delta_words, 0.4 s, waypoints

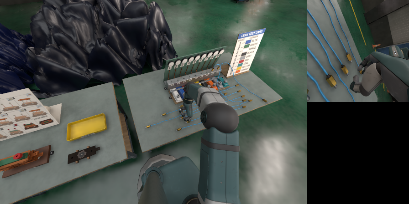R 214 720 287, -40 91 -9, 42 9 -90, 9, tips 18 30 106, 18 64 107, 6 43 74. Base. Head 70 60. Camera 1566, 0 87 50, 100 0 0

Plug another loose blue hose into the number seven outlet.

R right 19 down 50 away 8 cw 2 open 1t500500500i500500500m500500500 B500500500
